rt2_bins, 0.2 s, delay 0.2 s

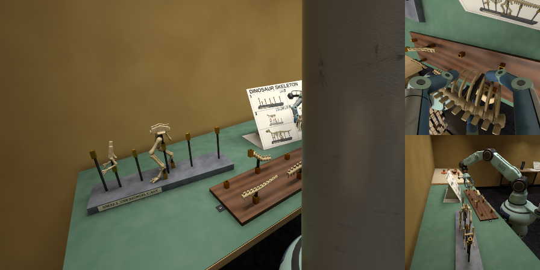R 324 -384 129, -18 48 -86, -46 -81 -36, 56, tips 0 -36 146, 29 18 146, -34 19 147. Base. Camera -91 310 408, 82 -43 -39, -50 -86 -9

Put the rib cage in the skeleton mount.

0 137 160 147 128 129 166 180 128 128 128 128 128 128 128 128 128 128 128 128
